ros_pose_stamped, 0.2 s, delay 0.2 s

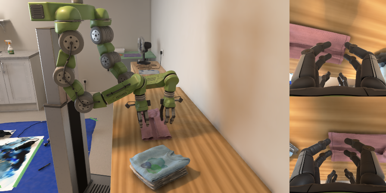R 399 -51 95, 10 3 -99, -34 94 -1, 34, tips 18 -25 147, 18 25 146, -18 24 147, -18 -25 147. L 528 4 99, -6 -6 -100, 48 -88 2, 33, tips 19 24 146, 18 -25 147, -18 -25 147, -18 25 147. Base. Camera 640 -1223 688, -18 92 -34, 98 19 -1
right_pose: {position: {x: 0.3992, y: -0.0512, z: 0.0950}, orientation: {x: -0.172, y: 0.984, z: 0.004, w: 0.053}}
right_gripper: {position: 0.0342}
right_thumb: {thumb_x: 0.0184, thumb_y: -0.0252, thumb_z: 0.1466}
right_index: {index_x: 0.0184, index_y: 0.0250, index_z: 0.1464}
right_middle: {middle_x: -0.0184, middle_y: 0.0245, middle_z: 0.1466}
right_ring: {ring_x: -0.0184, ring_y: -0.0249, ring_z: 0.1465}
left_pose: {position: {x: 0.5275, y: 0.0041, z: 0.0986}, orientation: {x: 0.969, y: 0.245, z: -0.036, w: 0.020}}
left_gripper: {position: 0.0332}
left_thumb: {thumb_x: 0.0186, thumb_y: 0.0245, thumb_z: 0.1465}
left_index: {index_x: 0.0184, index_y: -0.0247, index_z: 0.1469}
left_middle: {middle_x: -0.0184, middle_y: -0.0250, middle_z: 0.1466}
left_ring: {ring_x: -0.0184, ring_y: 0.0248, ring_z: 0.1467}
base: {forward: 0.0000, left: 0.0000, turn_left: 0.000}

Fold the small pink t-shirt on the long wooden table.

right_pose: {position: {x: 0.4086, y: -0.0540, z: 0.0782}, orientation: {x: -0.156, y: 0.987, z: 0.017, w: 0.037}}
right_gripper: {position: 0.0344}
right_thumb: {thumb_x: 0.0184, thumb_y: -0.0259, thumb_z: 0.1464}
right_index: {index_x: 0.0184, index_y: 0.0257, index_z: 0.1460}
right_middle: {middle_x: -0.0184, middle_y: 0.0252, middle_z: 0.1473}
right_ring: {ring_x: -0.0184, ring_y: -0.0253, ring_z: 0.1467}
left_pose: {position: {x: 0.5353, y: -0.0154, z: 0.0878}, orientation: {x: 0.987, y: 0.156, z: -0.047, w: 0.003}}
left_gripper: {position: 0.0333}
left_thumb: {thumb_x: 0.0185, thumb_y: 0.0247, thumb_z: 0.1471}
left_index: {index_x: 0.0184, index_y: -0.0244, index_z: 0.1472}
left_middle: {middle_x: -0.0184, middle_y: -0.0248, middle_z: 0.1474}
left_ring: {ring_x: -0.0184, ring_y: 0.0255, ring_z: 0.1463}
base: {forward: 0.0002, left: 0.0000, turn_left: 0.000}
